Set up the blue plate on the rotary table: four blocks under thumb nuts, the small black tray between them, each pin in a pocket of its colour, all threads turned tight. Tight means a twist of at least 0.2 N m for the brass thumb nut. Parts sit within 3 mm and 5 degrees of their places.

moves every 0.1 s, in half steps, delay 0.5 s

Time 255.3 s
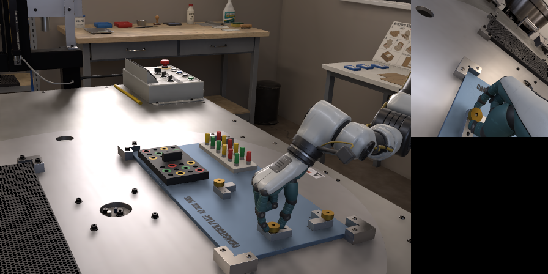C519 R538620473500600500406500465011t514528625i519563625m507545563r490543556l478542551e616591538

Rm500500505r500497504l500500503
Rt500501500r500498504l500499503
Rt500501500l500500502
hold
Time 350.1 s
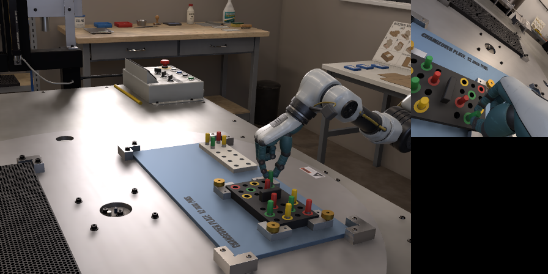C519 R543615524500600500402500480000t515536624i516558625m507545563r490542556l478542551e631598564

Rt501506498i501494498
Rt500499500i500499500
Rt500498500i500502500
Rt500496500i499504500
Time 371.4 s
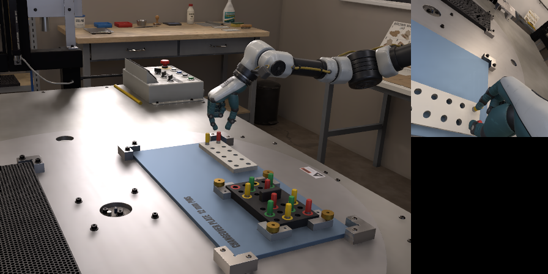C519 R515610598500600500402500480009t515529624i515565625m507543574r490540566l478539560e618569618

hold
R504500498
hold
hold
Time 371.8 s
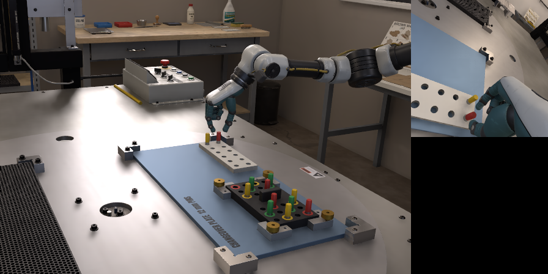C519 R515615601500600500402500480009t515529624i515565625m507543574r490540566l478539560e619570617

Rt500505500i500496500
hold
Rt500505500i500496500
Rt500504500i500496500
Rt500504500i500496500
Rt500500499i500499500
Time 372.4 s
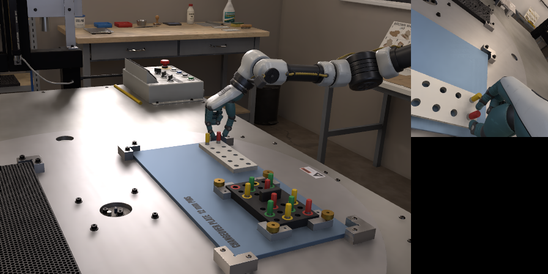C519 R515617601500600500402500480009t515530624i515565625m507543574r490540566l478539560e619571616

Rt501504498i501496498l501500499
Rt501509497i501492497m500500497r500500498l501500497
Rt501512497i502490497r500500497
Rt501511497m500500497r500500497l501500497
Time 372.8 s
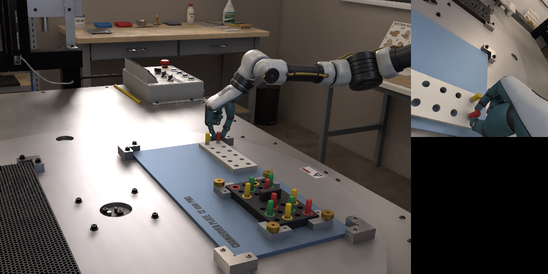C519 R515617601500600500402500480002t515535624i516560625m507543574r490540566l478539560e619571616

R504484498i502490497m500500497r500500497l501500497
R504466498m500500497r500500497
R505450480m500500497r500500497l500500498
R508444450
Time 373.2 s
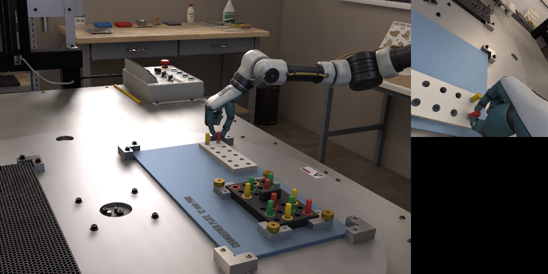C519 R515617601500600500402500480000t515536624i516559625m507543572r490540564l479539558e619571616

R512454416m500500497r500501497l500501498
R515474391
R516492375m500500497
R514496371r499501499l500501499
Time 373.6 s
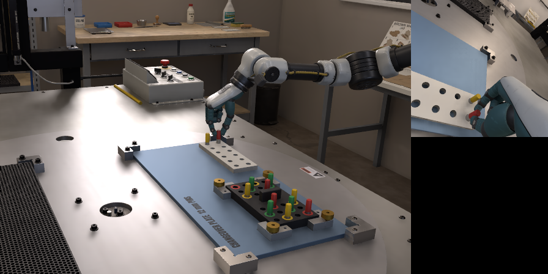C519 R515614601500600500402500481000t515537624i517559625m507543569r490540560l479539555e618570617

R514496373
R514496373m500501499
R516496375r500501499l500501499
R516496375
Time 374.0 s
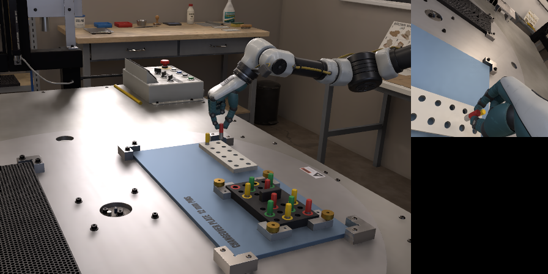C519 R516607588500600500402500481000t515537624i517559625m507543566r491541558l479540552e617573612

R516496375
R514496375
R514498383
R513500395
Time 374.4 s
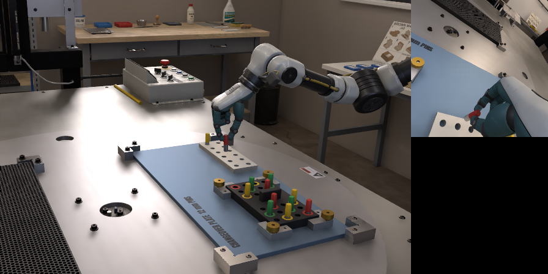C519 R518607563500600500402500481000t515537624i517559625m507544564r490542557l479541552e616582592

R512506420
R508516450
R507520478
hold
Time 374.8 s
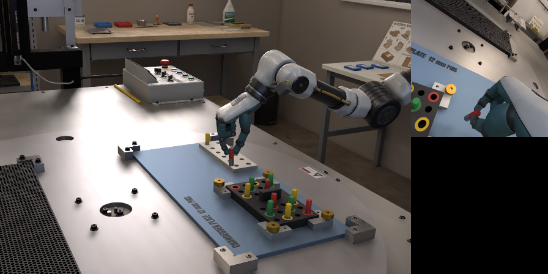C519 R521607536500600500402500481000t515537624i517559625m507544563r490542556l478542551e616584565

hold
hold
hold
R502496498
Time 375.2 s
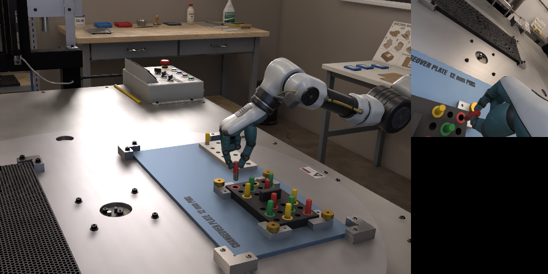C519 R522609522500600500402500480000t515537624i517559625m507544563r490542556l478542551e618582556

R502498500500500502500
R502500500
R502504500
R502506500t502509497m500501499r500501500
R504508500
R504508500
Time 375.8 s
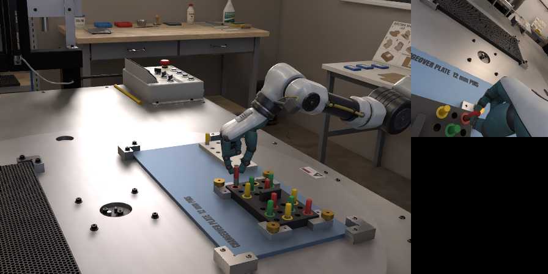C519 R522611521500600500402500480000t515537624i517559625m507544563r490542556l478542551e618583555

R504508500
R504508500
R504508500
R502506500
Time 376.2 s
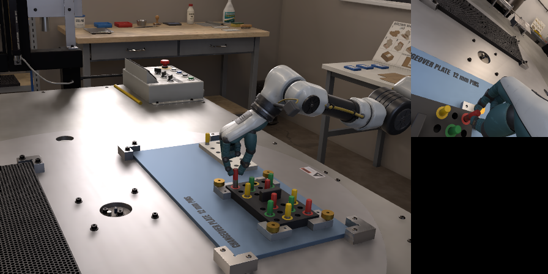C519 R522613521499600500402499481000t516537624i517559625m507545563r490543556l478542551e619583556

hold
hold
hold
Rt500505498i500495498
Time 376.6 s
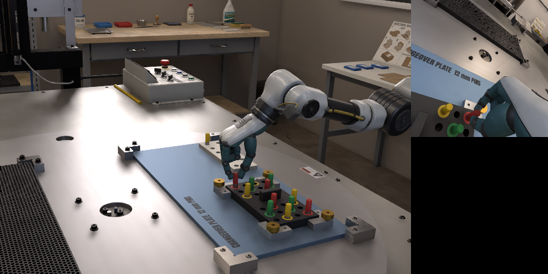C519 R522615521500600500402500481000t516537624i517559625m507545562r490543556l478542551e619584556

Rt500499500i500499500
Rt500498500i500502500
Rt500496500i500504500
Ri500504500
Rt500497500m500500501r500500501l500500501
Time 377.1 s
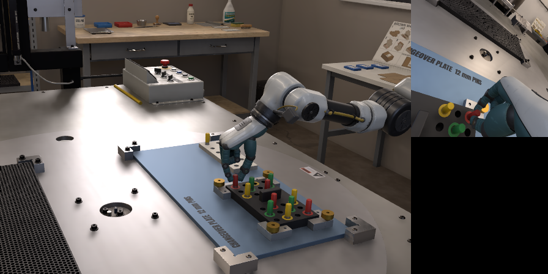C519 R522616521499600500402499480000t516536624i517559625m507545562r490543556l478542551e619584556

Rt500498500i499502500m500499505r500498503l500498504
Rt500498500m500499506r500499503l500499503
Rm500497506r500498506l501498505
Rm500498504l500500503
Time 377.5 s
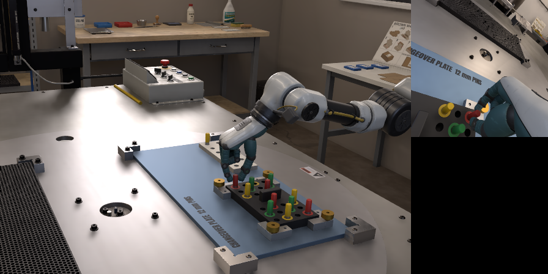C519 R522616521500600500402500481005t516533624i516561625m507545562r490543556l478542551e619584556

R504484502m499499504r500500504l500500503
R504464506r500500502l500500502
R497454530r500500502
R489462568m500501502
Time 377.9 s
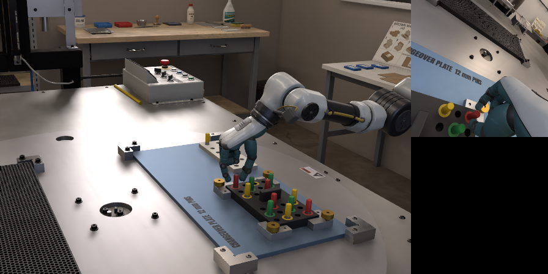C519 R522616521499600500402499481009t515530624i515564625m507544568r490542559l478540554e619584556

R483480601r500500501l501500501
R478490617
R478496619
R478496617l500499501
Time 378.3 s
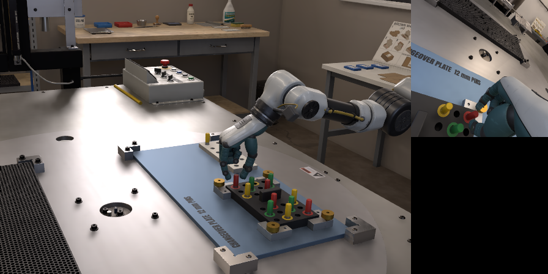C519 R522614522500600500402500481008t515530624i515565625m506542572r490541564l478540558e619584556

R480496617
R478494617
R478494619
R478494617
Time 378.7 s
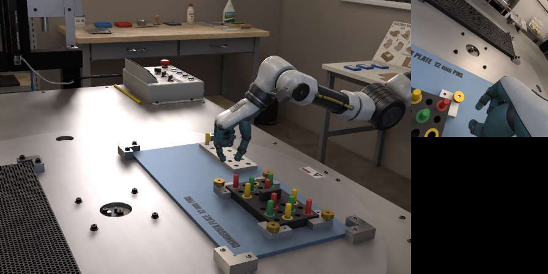C519 R519609538499600500402499480009t515530624i515565625m506543574r490541566l479540559e616584569

R480496617
R480496617500500500500
R483498605
R486500583
